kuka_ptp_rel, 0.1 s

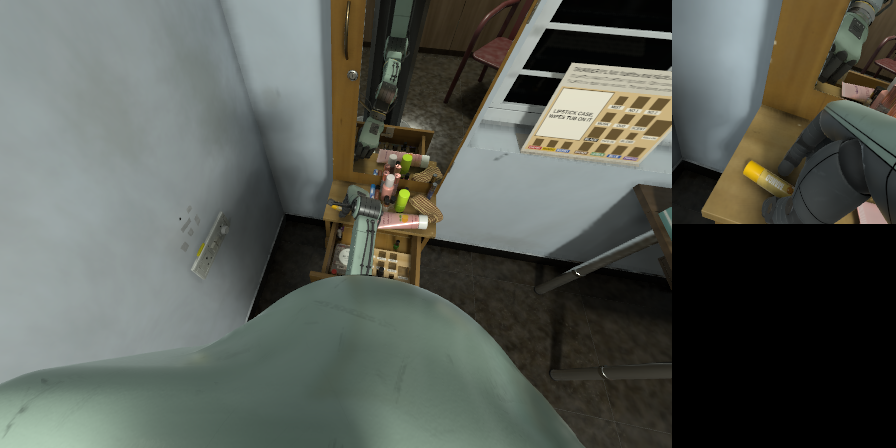R joints -5 10 88 14 -58 10, 656 128 160, 1 34 -94, 100 -3 0, 16, tips 20 32 149, 20 81 150, 8 52 88, -14 48 80. Torso joints 591. Base. Camera 96 17 1005, 50 13 -86, 25 -97 0

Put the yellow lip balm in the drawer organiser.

PTP_REL {A1 -0.82, A2 0.28, A3 0.03, A4 -2.10, A5 -0.43, A6 0.83}
GRIP(15.2)
